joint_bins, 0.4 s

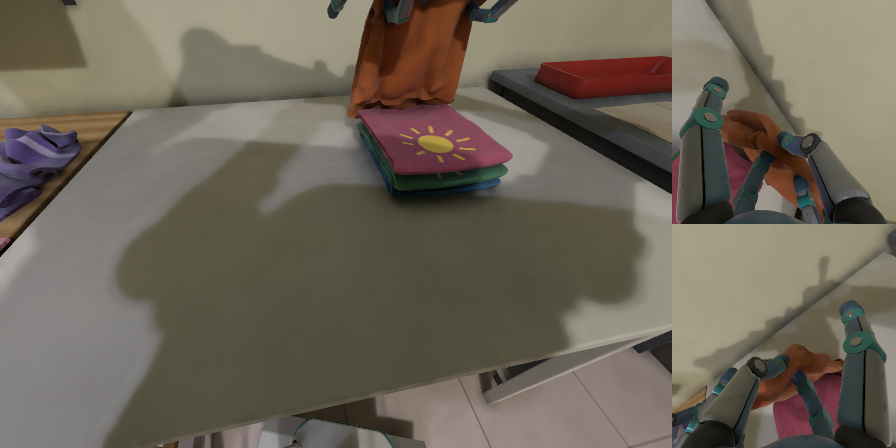R joints 67 41 -57 88 -142 46 43, 673 -108 215, 78 38 -50, -44 -24 -87, 3, tips 0 -1 122, 76 0 122, 0 15 120, -75 0 122. L joints 95 16 -89 74 -144 84 120, 635 17 218, 84 22 -49, 38 40 83, 3, tips 0 -1 121, 75 0 122, 0 -17 119, -75 0 122. Torso joints 410. Base. Head 9 46. Camera 157 12 243, 69 10 -72, 15 -99 0

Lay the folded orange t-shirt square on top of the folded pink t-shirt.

118 138 132 152 120 136 137 0 128 128 128 128 128 128 128 128 128 128 128 128 131 126 124 142 131 139 141 0 128 128 128 128 128 128 128 128 128 128 128 128 127 128 128 128 128 128
